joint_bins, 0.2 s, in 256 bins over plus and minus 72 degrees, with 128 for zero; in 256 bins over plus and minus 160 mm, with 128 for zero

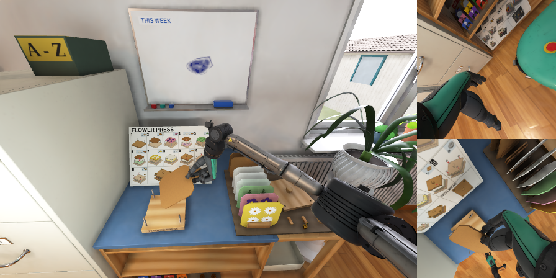R joints 68 19 -61 77 -107 86 -53, 542 38 988, -10 82 -56, 20 -54 -82, 0, tips 15 40 125, 25 53 126, 6 55 125, -10 43 56, -22 42 51. L joints -15 39 -54 57 -43 -21 100, 50 374 457, -34 19 -92, -94 -2 34, 96, tips 15 12 123, 21 -106 124, 4 -106 125, -13 -107 122, -28 -104 102. Torso joints 311. Base. Head -3 26. Camera 119 -5 1392, 87 -5 -50, -6 -100 0

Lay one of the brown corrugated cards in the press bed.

120 125 131 126 128 122 137 0 128 128 128 128 128 128 128 128 128 128 128 128 128 128 128 128 128 128 127 128 128 128 255 128 128 128 128 128 128 128 128 128 128 128 128 128 128 128 129 128 128 128 128 128
